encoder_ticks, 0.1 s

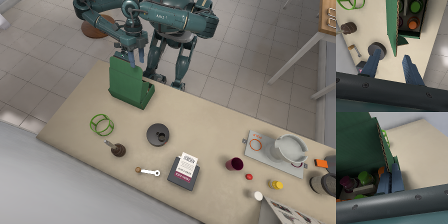R joints 101 31 -114 125 -162 88 112, 525 -97 896, 94 -4 -34, -5 -100 -3, 2. L joints 120 15 -89 77 96 -102 136, 519 65 1067, 32 12 -94, -93 25 -28, 45. Torso joints 251. Base. Camera 914 384 1612, -38 -16 -91, -41 91 1
3195,2398,756,3469,204,3044,3322,2,3411,2224,1033,2919,3139,885,3601,45,251,0,0,2048

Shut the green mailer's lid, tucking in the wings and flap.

3194,2401,757,3471,203,3040,3324,4,3381,2130,1058,2718,3192,868,3645,45,251,0,0,2048
